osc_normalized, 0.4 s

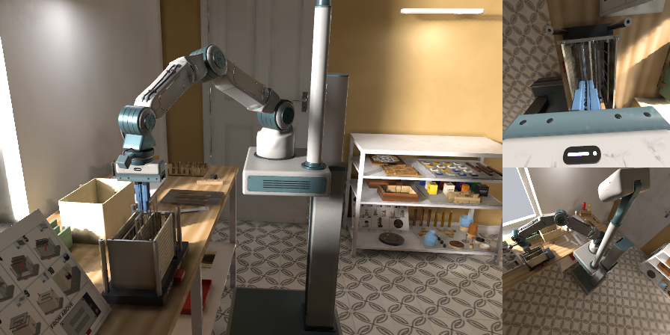R 401 557 230, 0 -1 -100, 100 -1 0, 2. Base. Camera 74 1491 623, 5 -96 -29, -100 -6 1

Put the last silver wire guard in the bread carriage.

[-0.004, 0.002, -0.255, 0.000, 0.000, 0.000, 1.00, 0.000, 0.000, 0.000]
